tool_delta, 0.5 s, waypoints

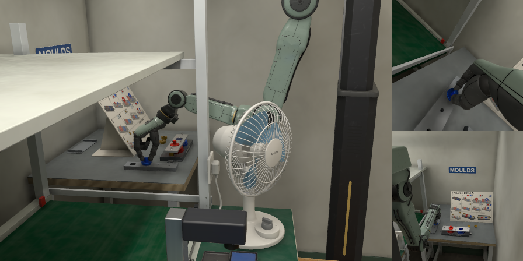R -212 523 1474, -6 100 0, -100 -6 -3, 3, tips 19 39 149, 21 70 150, 8 52 89, -13 49 79. Base. Camera 1371, -1 27 96, 100 3 0

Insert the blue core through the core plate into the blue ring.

R498500483500500500497t501512496i502487495m500500492r500500494 B500500500
